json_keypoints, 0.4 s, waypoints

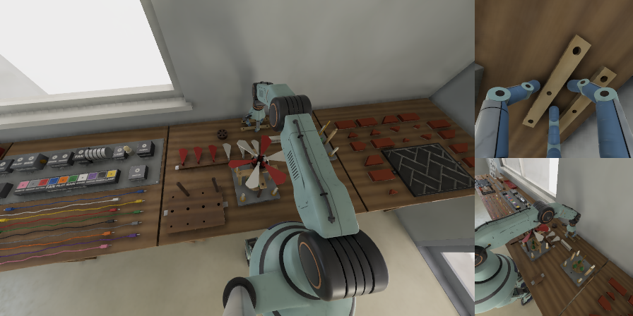R 683 -6 15, 1 1 -100, 100 0 1, 51, tips 0 -34 146, 29 16 147, -29 17 146. Base. Camera 35 200 754, 51 -7 -86, -15 -99 0
{"arm": {"points": [681.3, -6.9, 134.6, 647.0, -5.8, 14.2, 718.1, -6.0, 15.0], "thumb": [0.0, -33.9, 146.3], "index": [29.1, 16.5, 146.7], "middle": [-28.9, 16.9, 146.3]}, "base": [0.0, 0.0, 0.000]}

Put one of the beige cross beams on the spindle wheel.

{"arm": {"points": [681.3, -6.9, 133.7, 654.1, -5.8, 13.4, 710.9, -6.0, 14.0], "thumb": [0.0, -27.0, 146.3], "index": [21.2, 12.1, 146.7], "middle": [-22.9, 13.5, 146.2]}, "base": [-0.2, 0.0, 0.000]}
